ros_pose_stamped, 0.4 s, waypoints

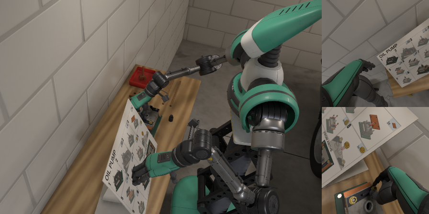R 486 -46 87, 0 -1 -100, 87 49 -1, 6, tips 15 32 124, 16 62 125, 7 45 63, -10 43 56, -22 42 51. L 372 466 342, 0 0 -100, -100 0 0, 96, tips 15 12 123, 21 -106 124, 4 -106 125, -13 -107 122, -28 -104 102. Base. Camera 390 1023 1132, 0 -74 -67, -99 -9 11
right_pose: {position: {x: 0.4865, y: -0.0458, z: 0.0872}, orientation: {x: 0.503, y: 0.864, z: -0.004, w: 0.000}}
right_gripper: {position: 0.0063}
right_thumb: {thumb_x: 0.0152, thumb_y: 0.0325, thumb_z: 0.1243}
right_index: {index_x: 0.0157, index_y: 0.0622, index_z: 0.1252}
right_middle: {middle_x: 0.0068, middle_y: 0.0453, middle_z: 0.0626}
right_ring: {ring_x: -0.0098, ring_y: 0.0429, ring_z: 0.0559}
right_little: {little_x: -0.0219, little_y: 0.0423, little_z: 0.0507}
left_pose: {position: {x: 0.3723, y: 0.4660, z: 0.3420}, orientation: {x: -0.707, y: 0.707, z: -0.001, w: 0.001}}
left_gripper: {position: 0.0960}
left_thumb: {thumb_x: 0.0150, thumb_y: 0.0120, thumb_z: 0.1231}
left_index: {index_x: 0.0211, index_y: -0.1056, index_z: 0.1242}
left_middle: {middle_x: 0.0040, middle_y: -0.1062, middle_z: 0.1253}
left_ring: {ring_x: -0.0126, ring_y: -0.1069, ring_z: 0.1215}
left_little: {little_x: -0.0281, little_y: -0.1044, little_z: 0.1022}
base: {forward: 0.0000, left: 0.0000, turn_left: 0.000}

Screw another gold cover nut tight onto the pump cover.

right_pose: {position: {x: 0.4869, y: -0.0483, z: 0.0881}, orientation: {x: 0.066, y: 0.998, z: -0.002, w: -0.001}}
right_gripper: {position: 0.0082}
right_thumb: {thumb_x: 0.0152, thumb_y: 0.0313, thumb_z: 0.1242}
right_index: {index_x: 0.0157, index_y: 0.0624, index_z: 0.1252}
right_middle: {middle_x: 0.0068, middle_y: 0.0438, middle_z: 0.0661}
right_ring: {ring_x: -0.0098, ring_y: 0.0414, ring_z: 0.0589}
right_little: {little_x: -0.0219, little_y: 0.0408, little_z: 0.0532}
left_pose: {position: {x: 0.3730, y: 0.4655, z: 0.3419}, orientation: {x: -0.707, y: 0.707, z: 0.000, w: 0.001}}
base: {forward: 0.0000, left: -0.0001, turn_left: 0.000}
